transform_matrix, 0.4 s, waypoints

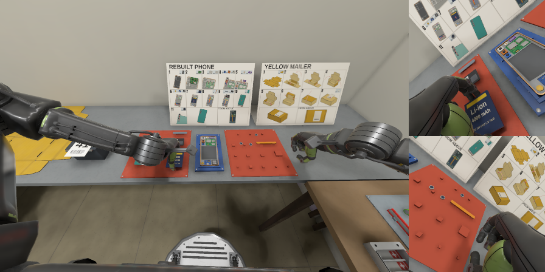R 407 -330 76, -1 1 -100, 100 4 -1, 7, tips 17 31 107, 18 63 108, 7 44 74, -10 40 66, -22 39 60. L 413 130 27, 1 0 -100, -100 -4 -1, 68, tips 15 -5 124, 24 -88 125, 7 -88 125, -10 -41 58, -22 -40 54. Base. Camera 101 1 491, 69 2 -73, 3 -100 0
right matrix: -0.038 0.999 -0.006 0.407 0.999 0.038 0.008 -0.330 0.009 -0.006 -1.000 0.076; gripper: 0.007; thumb: 0.017 0.031 0.107; index: 0.018 0.063 0.108; middle: 0.007 0.044 0.074; ring: -0.010 0.040 0.066; little: -0.022 0.039 0.060
left matrix: 0.038 -0.999 0.013 0.413 -0.999 -0.038 -0.002 0.130 0.003 -0.013 -1.000 0.027; gripper: 0.068; thumb: 0.015 -0.005 0.124; index: 0.024 -0.088 0.125; middle: 0.007 -0.088 0.125; ring: -0.010 -0.041 0.058; little: -0.022 -0.040 0.054
base: 0.000 0.000 0.000

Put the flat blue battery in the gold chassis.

right matrix: -0.038 0.999 -0.006 0.407 0.999 0.038 0.009 -0.330 0.009 -0.006 -1.000 0.076; thumb: 0.018 0.031 0.107; index: 0.018 0.062 0.108; little: -0.021 0.039 0.060
left matrix: 0.048 -0.999 0.012 0.428 -0.999 -0.048 -0.003 0.084 0.003 -0.012 -1.000 0.050; gripper: 0.053; thumb: 0.016 -0.015 0.125; index: 0.024 -0.083 0.125; middle: 0.006 -0.084 0.125; little: -0.022 -0.041 0.052
